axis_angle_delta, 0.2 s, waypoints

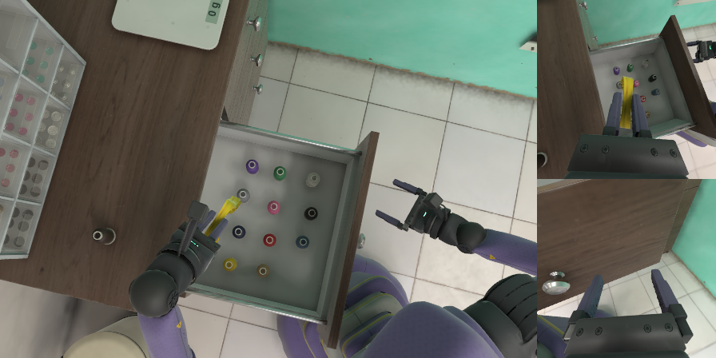R 279 -193 80, 82 41 -39, 45 -89 0, 68. L 414 141 311, 29 -64 -71, -91 -41 0, 14. Camera 333 92 1098, 12 -8 -99, -53 -85 0

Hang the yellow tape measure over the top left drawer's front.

right position: 0.0 0.0 0.0
left position: -3.8 -5.2 -0.1; rotation: -0.03 0.00 -1.00 17.4; gripper: 0.9
